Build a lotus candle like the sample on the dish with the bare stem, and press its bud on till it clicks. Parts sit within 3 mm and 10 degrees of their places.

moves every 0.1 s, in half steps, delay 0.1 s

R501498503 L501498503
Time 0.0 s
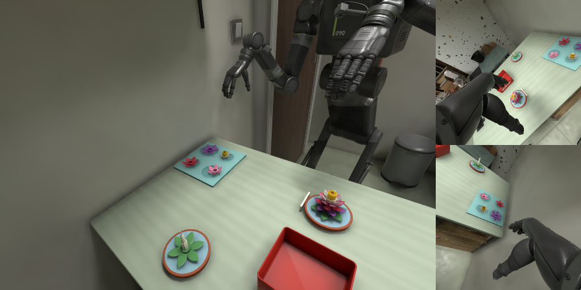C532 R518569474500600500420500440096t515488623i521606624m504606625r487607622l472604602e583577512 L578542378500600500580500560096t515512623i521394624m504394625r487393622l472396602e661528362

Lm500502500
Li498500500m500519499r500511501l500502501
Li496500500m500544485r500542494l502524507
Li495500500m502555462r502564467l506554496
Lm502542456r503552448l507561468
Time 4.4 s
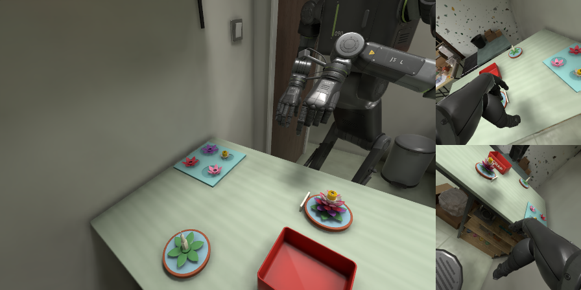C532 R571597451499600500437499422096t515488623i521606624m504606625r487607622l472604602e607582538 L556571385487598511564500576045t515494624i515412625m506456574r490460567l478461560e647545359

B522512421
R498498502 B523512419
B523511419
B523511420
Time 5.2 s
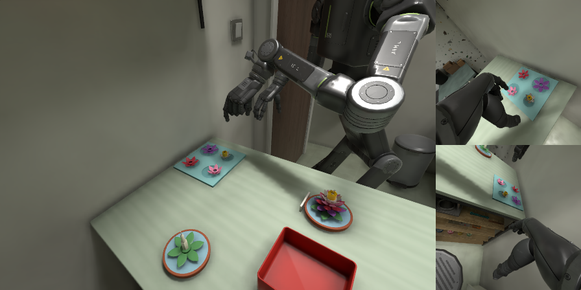C532 R552597470500600500409500458096t515488623i521606624m504606625r487607622l472604602e623582532 L509571417493598516591500541045t515494624i515412625m506456574r490460567l478461560e580545354

B513507452
B510505463
B507504475
B504502487
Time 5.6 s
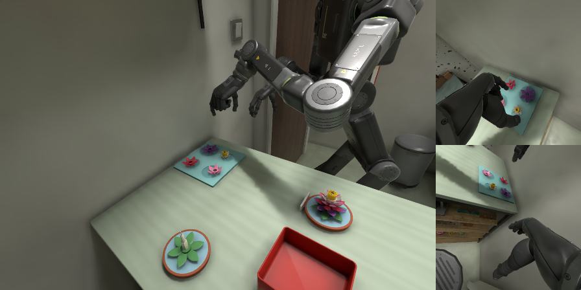C532 R548597476500600500405500470096t515488623i521606624m504606625r487607622l472604602e627582529 L499571429495598517596500528045t515494624i515412625m506456574r490460567l478461560e559545359

hold
hold
hold
hold
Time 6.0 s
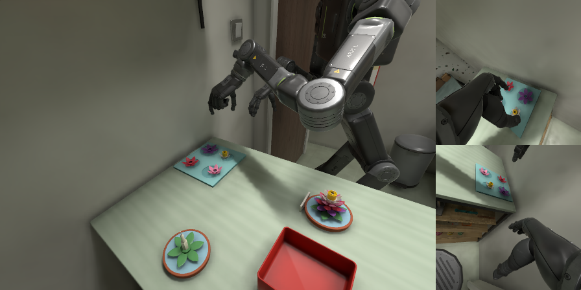C532 R548597477500600500404500471096t515488623i521606624m504606625r487607622l472604602e627582528 L498571431495598517596500527045t515494624i515412625m506456574r490460567l478461560e556545360

hold
hold
E509500
E531500
E564500
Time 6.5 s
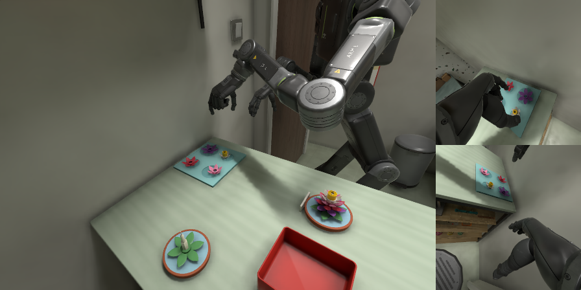C532 R548597477500600500404500471096t515488623i521606624m504606625r487607622l472604602e627582528 L498571431495598517596500527045t515494624i515412625m506456574r490460567l478461560e556545360

E598500
E626500
E642500
E647500
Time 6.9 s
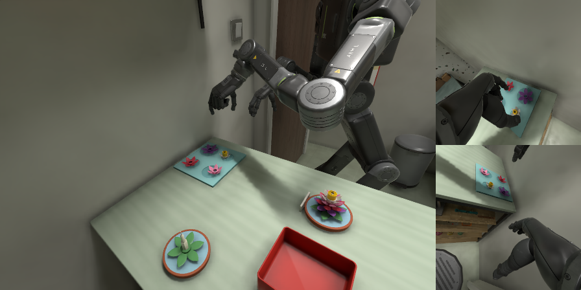C532 R548597477500600500404500471096t515488623i521606624m504606625r487607622l472604602e627582528 L499571431495598517596500527045t515494624i515412625m506456574r490460567l478461560e556545360

E637500
E613500
E579500
hold
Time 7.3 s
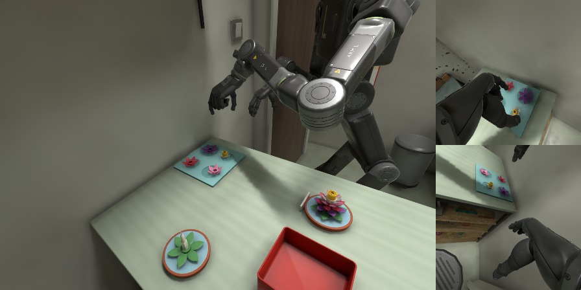C532 R548597477500600500404500471096t515488623i521606624m504606625r487607622l472604602e627582528 L499571431495598517596500527045t515494624i515412625m506456574r490460567l478461560e556545360

hold
hold
hold
hold
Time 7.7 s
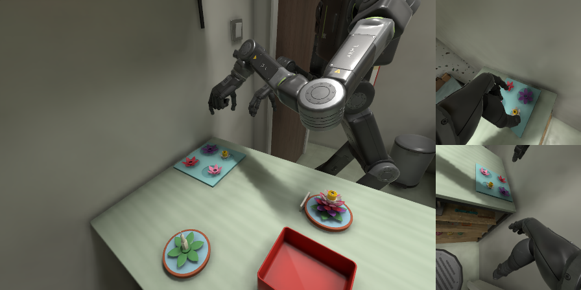C532 R548597477500600500404500471096t515488623i521606624m504606625r487607622l472604602e627582528 L499571431495598517596500527045t515494624i515412625m506456574r490460567l478461560e556545360

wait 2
L483518503
L464540506
L450562508
L444572509500498500500
L444580509
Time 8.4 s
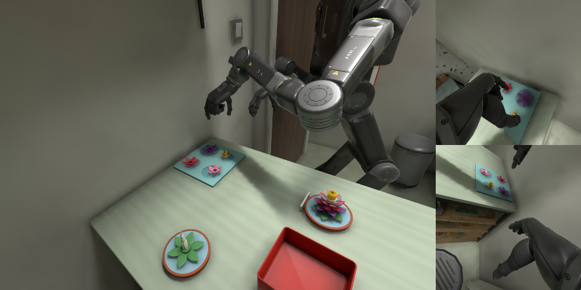C532 R548597477499600500404500471096t515488623i521606624m504606625r487607622l472604602e627582528 L493577432496598517596500527045t515494624i515412625m506456574r490460567l478461560e556547362

L448584507
L459586505e501520526
L470586503e504520522
L483576503e506520519
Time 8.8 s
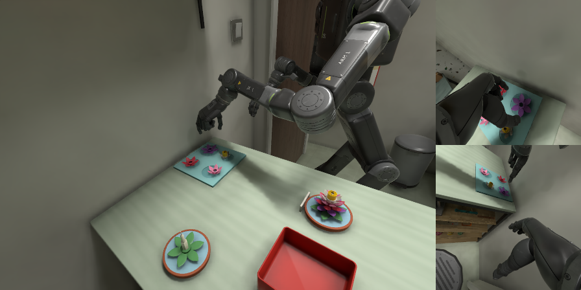C532 R548597477499600500404500471096t515488623i521606624m504606625r487607622l472604602e627582528 L483594433496599517596499528045t515494624i515412625m506456574r490460567l478461560e556551368

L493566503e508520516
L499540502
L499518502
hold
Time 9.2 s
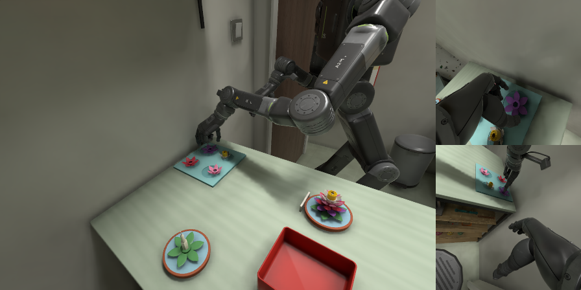C532 R548597477500600500404500471096t515488623i521606624m504606625r487607622l472604602e627582528 L480607433496599517596499528045t515494624i515412625m506456574r490460567l478461560e557555371

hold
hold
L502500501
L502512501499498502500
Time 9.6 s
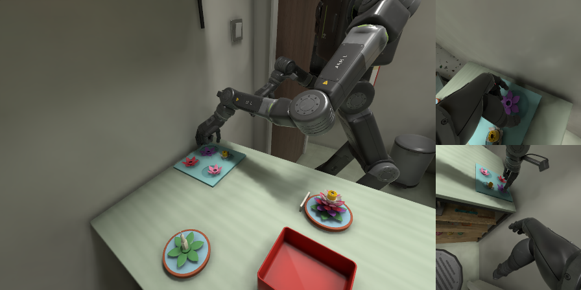C532 R548597477500600500404500471096t515488623i521606624m504606625r487607622l472604602e627582528 L480608433495598517596500528045t515494624i515412625m506456574r490460567l478461560e557555371

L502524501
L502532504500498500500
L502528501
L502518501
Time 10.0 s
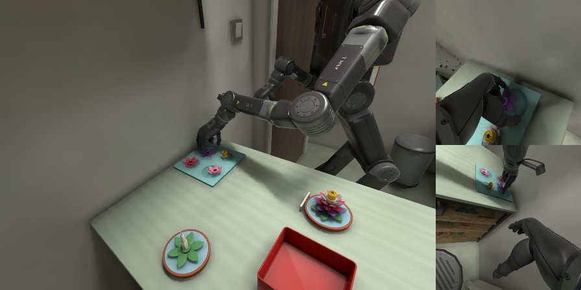C532 R548597477500600500404500471096t515488623i521606624m504606625r487607622l472604602e627582528 L480612433495599516596500529045t515494624i515412625m506456574r490460567l478461560e558556372

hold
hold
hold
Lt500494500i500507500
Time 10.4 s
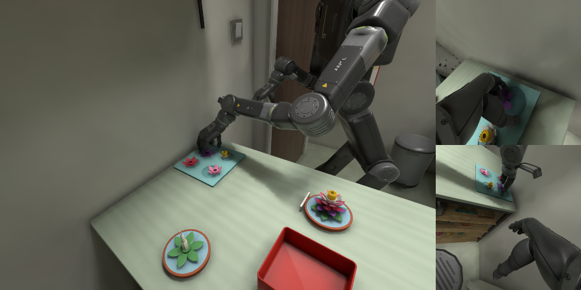C532 R548597477500600500404500471096t515488623i521606624m504606625r487607622l472604602e627582528 L480614433495598517596500529045t515494624i515412625m506456574r490460567l478461560e558557373

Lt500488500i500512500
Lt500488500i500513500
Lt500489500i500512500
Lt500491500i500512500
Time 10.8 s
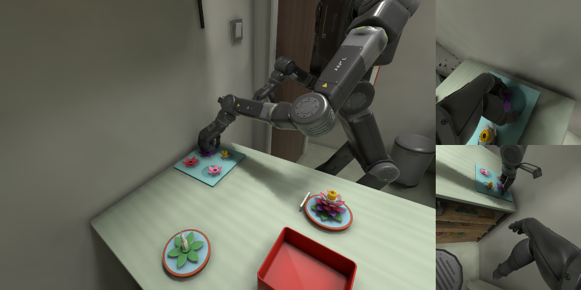C532 R548597477500600500404500471096t515488623i521606624m504606625r487607622l472604602e627582528 L480614433495598517596500529028t515483624i515424625m506456574r490460567l478461560e558557373

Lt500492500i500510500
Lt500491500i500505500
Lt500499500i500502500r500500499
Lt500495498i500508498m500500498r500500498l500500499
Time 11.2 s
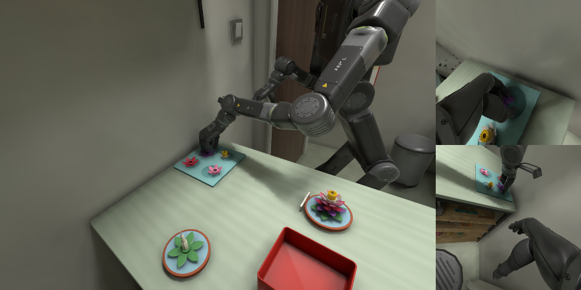C532 R548597477500600500404500471096t515488623i521606624m504606625r487607622l472604602e627582528 L480614433495598517596500529013t515473624i516435625m506456574r490460567l478461560e558557373

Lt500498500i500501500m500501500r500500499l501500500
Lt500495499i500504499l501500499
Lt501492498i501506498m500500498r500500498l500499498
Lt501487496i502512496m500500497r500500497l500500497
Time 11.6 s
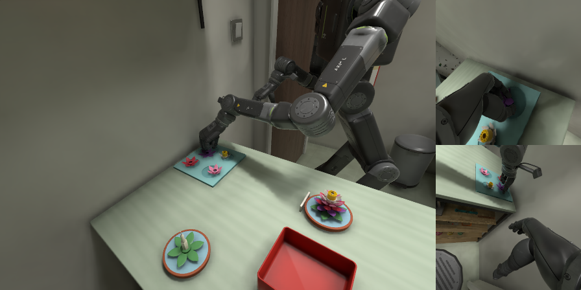C532 R548597477500600500404500471096t515488623i521606624m504606625r487607622l472604602e627582528 L480614433495598517596500529007t515470624i516439625m506457574r490460565l479461559e558557373

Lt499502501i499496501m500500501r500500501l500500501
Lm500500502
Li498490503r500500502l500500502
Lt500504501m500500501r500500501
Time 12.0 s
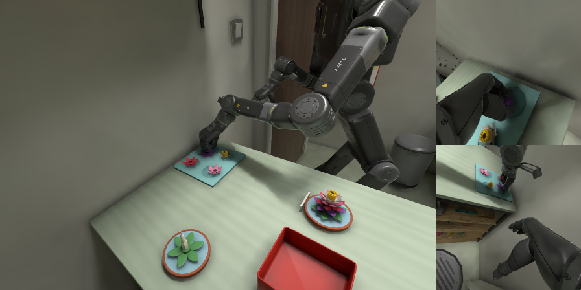C532 R548597477500600500404500471096t515488623i521606624m504606625r487607622l472604602e627582528 L480614433495598517596500529006t515469624i515438625m506457574r490460566l479461559e558557373

hold
L500486500500508500500t501507500i500493500
L498470499500520500500t500512500i500488500
L496464495500530500500t500516500i500483500
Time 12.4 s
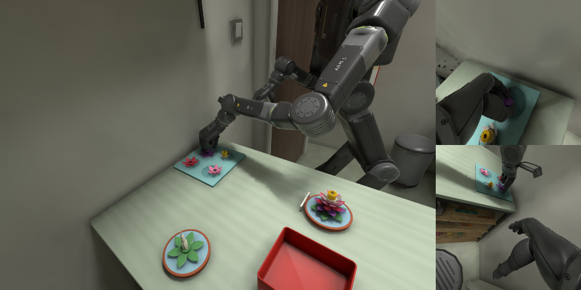C532 R548597477500600500404500471096t515488623i521606624m504606625r487607622l472604602e627582528 L481613433495598517597500526014t515474624i515433625m506457575r490460566l478461559e558557372

L494468491500538500500t500518500i500482500
L493480485500540500500i500487500
L491486481500542500500
L491492479500542500500t500503500e493462465
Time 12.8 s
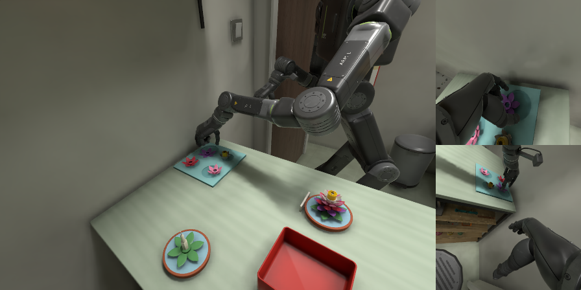C532 R548597477500600500404500471096t515488623i521606624m504606625r487607622l472604602e627582528 L479608431500599517600500501042t515492624i515413626m506457575r490460566l478461559e557552366

L489496477500542500500e489462470
L490498480502538501500
L490500483500534500500
L494500488500524500500
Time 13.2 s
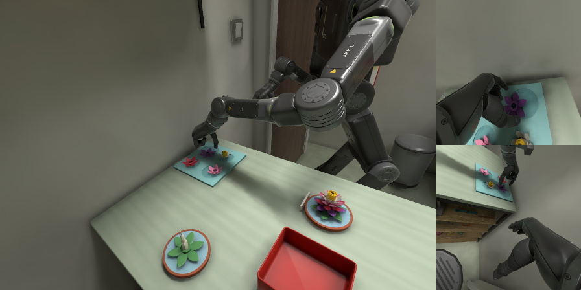C532 R548597477500600500404500471096t515488623i521606624m504606625r487607622l472604602e627582528 L478608427504598517597500474045t515494624i515412626m506457575r490460566l478461559e556545360

L497498493500512500500
L501500498500504500500
hold
L500498503
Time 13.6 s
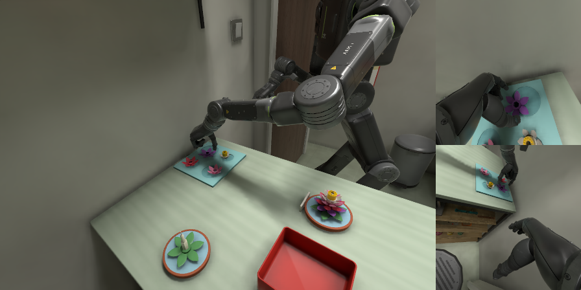C532 R548597477500600500404500471096t515488623i521606624m504606625r487607622l472604602e627582528 L477608425506599516594500466045t515494624i515412626m506457575r490460566l478461559e555543359

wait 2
L505510506500496500500
L509522509500494500500
L510532507
L503528502500498500500
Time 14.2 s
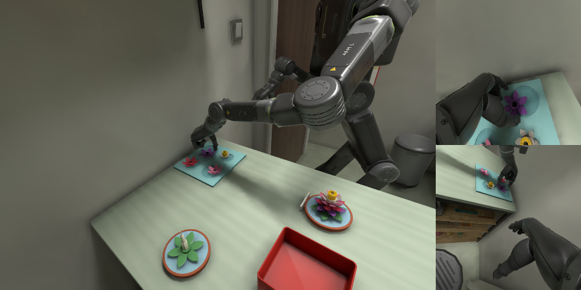C532 R548597477500600500404500471096t515488623i521606624m504606625r487607622l472604602e627582528 L478610426505598516595500468045t515494624i515412626m506457575r490460566l478461559e555544360

L502520501
hold
hold
hold
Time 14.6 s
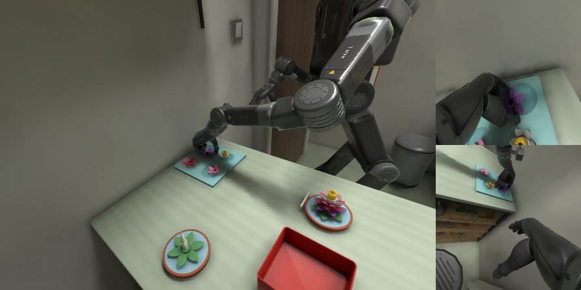C532 R548597477500600500404500471096t515488623i521606624m504606625r487607622l472604602e627582528 L478614426505598517595500469045t515494624i515412626m506457575r490460566l478461559e556546361

Lt500497500i500502500
Lt500492500i500508500
Lt500488500i500512500
Lt500489500i500512500
Lt500490500i500512500
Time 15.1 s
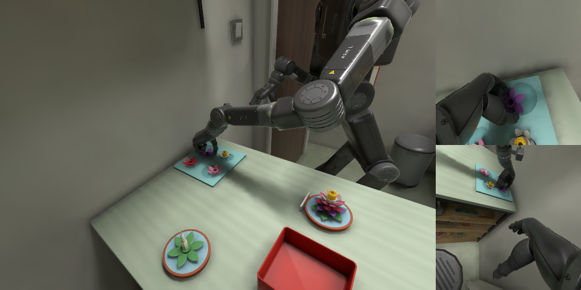C532 R548597477500600500404500471096t515488623i521606624m504606625r487607622l472604602e627582528 L478614426505598517595500469031t515486624i515422626m506457575r490460566l478461559e556546361

Lt500491500i500512500
Lt500491500i500506500
Lt500492500i500506500
Lt501497499i501506498m500500499r500500499
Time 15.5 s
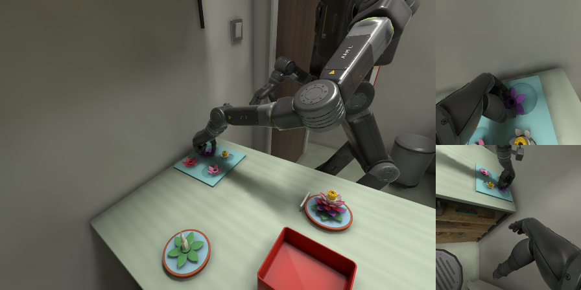C532 R548597477500600500404500471096t515488623i521606624m504606625r487607622l472604602e627582528 L478614426505598517595500469018t515477625i515431626m506457575r490460566l478461559e556546361

Lt501492498i502512497m500500497r500500497l501500498
Lt501488496i502516495
Lm500500497r500500497l501500497
Lm500500497r500500497
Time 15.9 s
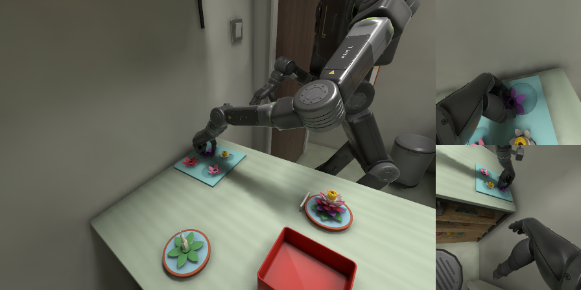C532 R548597477500600500404500471096t515488623i521606624m504606625r487607622l472604602e627582528 L478614426505598517595500469018t515478624i516433625m506457572r490460564l479461558e556546361

Lm500500497r500500497l501500498
Lm500500497r500500497l500500498
hold
L500484503500498500500m500500497r500499497l500500498
L502460501500492500500
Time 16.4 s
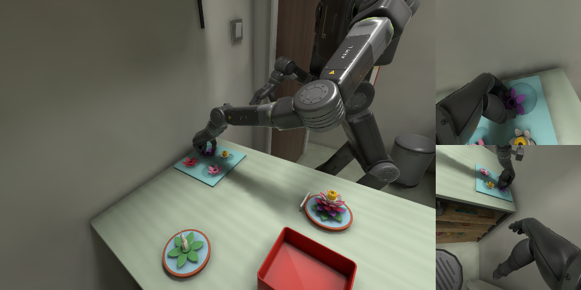C532 R548597477500600500404500471096t515488623i521606624m504606625r487607622l472604602e627582528 L478614426505598517595500469018t515478624i515433625m506457568r490460560l479461555e556546361

L499430494500484500500m500500497r500499498l500499498
L500406483500476500500
L500400463500468500500e505464462
L498412444500464500500m500499498r499499499l500499499
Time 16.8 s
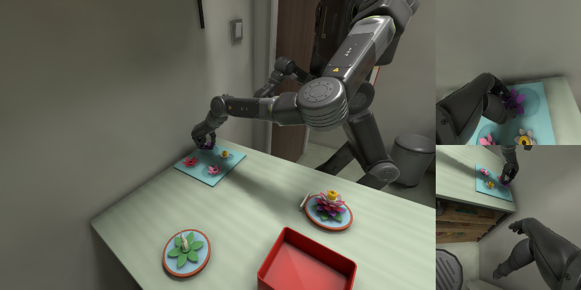C532 R548597477500600500404500471096t515488623i521606624m504606625r487607622l472604602e627582528 L478603425504598517598500478019t515478624i515433625m506457565r490459558l479460552e557543358

L496438426500460500500
L495454418500460500500
L495472410500460497500m500499499r500499499l500499499
L496482406498458499500
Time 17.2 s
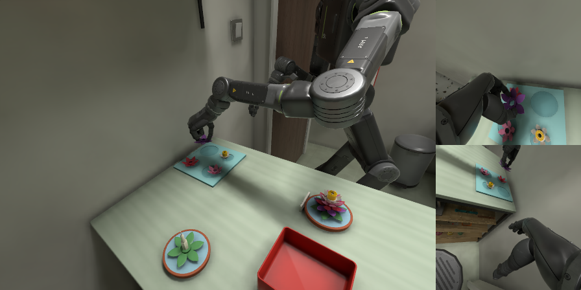C532 R548597477500600500404500471096t515488623i521606624m504606625r487607622l472604602e627582528 L477589412499598518600501504019t515478624i515433625m506456563r490458557l478459552e560537350

L494492402500458500500
L494496402500460500500
L494498399500460500500e520480475
L494498399498458499500
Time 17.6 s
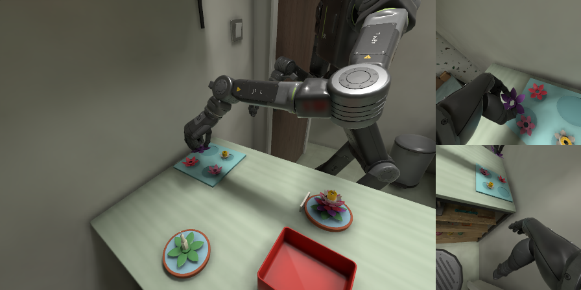C532 R548597477499600500404500471096t515488623i521606624m504606625r487607622l472604602e627582528 L475587392494598517595500531019t515478624i515433625m506455562r490458556l478458551e565535344

L495498398498458499500
L494498399498458499500
L495498400500460500500
L494498399499460502500
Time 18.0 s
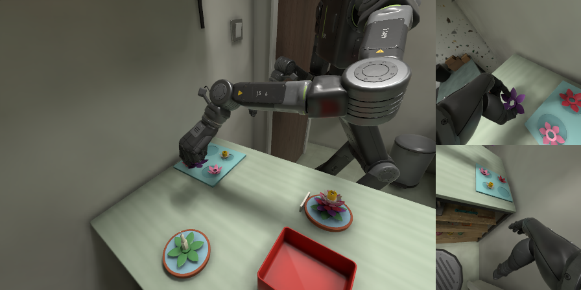C532 R548597477499600500404500471096t515488623i521606624m504606625r487607622l472604602e627582528 L474587372490598515582500557019t515478624i515433625m506455562r490458556l478458551e568532340

L495498398499458502500
L494498402498458499500
L492498401498458499500e494492501
L492496401500460500500
